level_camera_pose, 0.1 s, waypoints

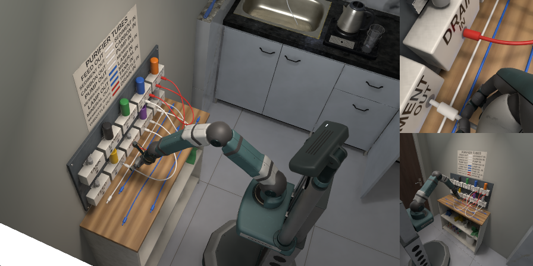R -231 1628 974, -69 62 -37, 23 67 71, 0, tips 18 37 107, 19 52 108, 6 45 62. Base. Camera 2517, 5 80 60, 100 -6 0
R442907493431562463523567571000t500500500i500500500m500500500 B500500500

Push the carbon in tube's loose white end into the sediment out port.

R441906495431562463522567571000t502515491i503487491m500499501
